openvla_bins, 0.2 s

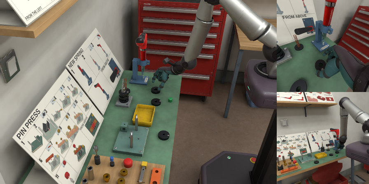R 97 -40 1500, -44 81 38, -36 -55 75, 41, tips 15 9 124, 15 85 125, 6 43 74, -10 40 66, -22 39 60. Camera 895, 0 -81 -59

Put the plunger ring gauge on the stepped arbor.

128 130 130 128 128 128 106 128 129 128 128 126 128 128 128 128 128 128 128 128 128 128
